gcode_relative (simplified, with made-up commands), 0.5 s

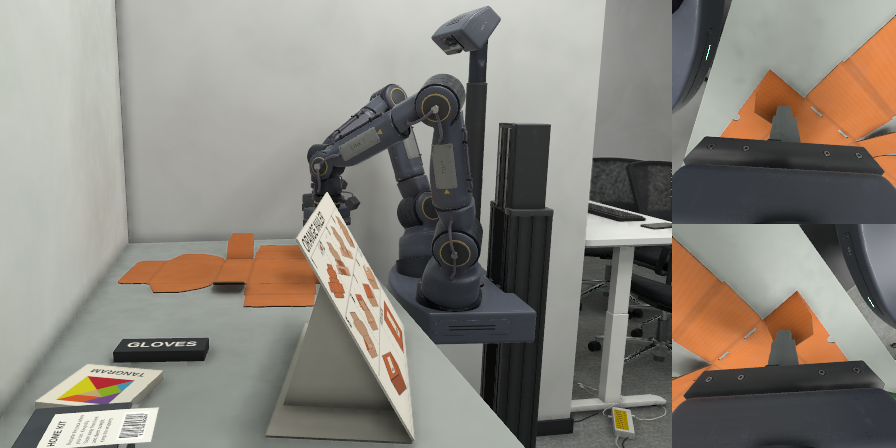R 358 -82 68, 0 6 -100, -81 59 3, 0. L 361 117 67, 0 -5 -100, 83 56 -3, 0. Base. Camera 453 1565 422, -8 -98 -19, -100 8 1

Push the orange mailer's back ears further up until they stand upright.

T1 G91 G1 X51.9 Y-77.4 Z6.9 A-2.6 B0.3 C0.0 S0.0
T2 G91 G1 X52.7 Y84.6 Z-3.1 A1.3 B-0.1 C0.0 S0.0
